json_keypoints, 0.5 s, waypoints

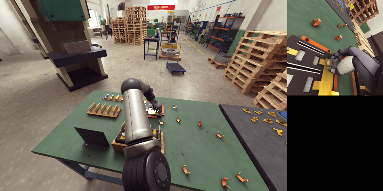R 55 -624 892, 0 -1 -100, -91 42 0, 21, tips 13 23 104, 20 57 105, 5 57 105, -8 36 46. Base. Head -80 38. Camera 64 -88 1457, 14 -78 -62, -98 -17 0
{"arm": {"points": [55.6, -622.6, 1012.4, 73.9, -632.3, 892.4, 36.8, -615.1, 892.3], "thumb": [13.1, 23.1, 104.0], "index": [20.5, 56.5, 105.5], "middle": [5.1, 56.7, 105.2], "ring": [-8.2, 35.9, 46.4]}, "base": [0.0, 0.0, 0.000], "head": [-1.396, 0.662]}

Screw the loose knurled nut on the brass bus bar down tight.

{"arm": {"points": [55.9, -623.7, 1012.5, 61.8, -634.8, 892.5, 49.8, -611.4, 892.6], "thumb": [13.6, 36.2, 100.6], "index": [19.0, 49.0, 103.6], "middle": [5.0, 49.3, 102.7], "ring": [-8.2, 35.0, 47.2]}, "base": [-0.5, 0.0, 0.000]}
